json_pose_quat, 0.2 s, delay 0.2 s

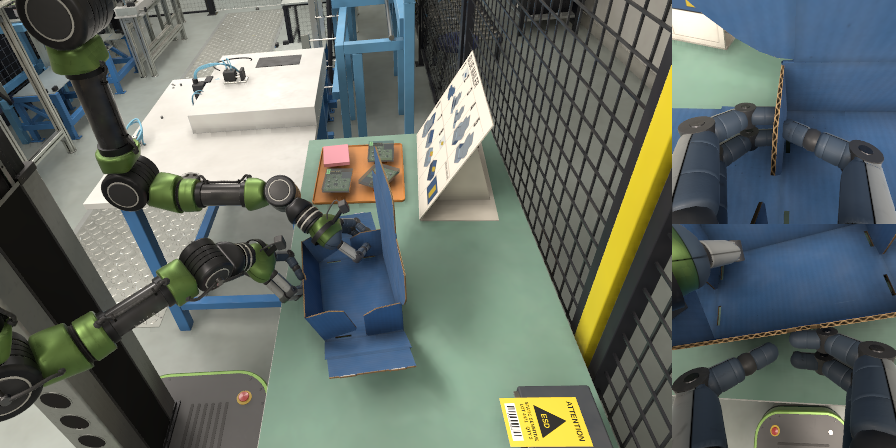R 434 36 43, 71 6 -70, 6 -100 -2, 10, tips 0 -14 129, 12 13 130, -12 13 131. L 579 149 31, 82 9 -57, 8 -100 -4, 0, tips 0 5 127, 12 -10 129, -12 -8 130. Base. Camera 577 -667 788, -7 77 -64, 100 0 -10
{"right": {"position": [0.434, 0.036, 0.043], "rotation": [0.022, -0.921, -0.025, -0.388], "gripper": 0.010, "thumb": [0.000, -0.014, 0.129], "index": [0.012, 0.013, 0.130], "middle": [-0.012, 0.013, 0.131]}, "left": {"position": [0.579, 0.149, 0.031], "rotation": [0.038, -0.886, -0.024, -0.461], "gripper": 0.000, "thumb": [0.000, 0.005, 0.127], "index": [0.012, -0.010, 0.129], "middle": [-0.012, -0.008, 0.130]}, "base": [0.000, 0.000, 0.000]}

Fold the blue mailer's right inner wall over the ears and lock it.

{"right": {"position": [0.450, 0.037, 0.044], "rotation": [0.023, -0.921, -0.026, -0.389], "thumb": [0.000, -0.015, 0.130], "index": [0.012, 0.013, 0.131]}, "left": {"position": [0.578, 0.147, 0.025], "rotation": [0.035, -0.886, -0.021, -0.462], "thumb": [0.000, -0.009, 0.117], "index": [0.012, 0.005, 0.121], "middle": [-0.012, 0.008, 0.121]}}
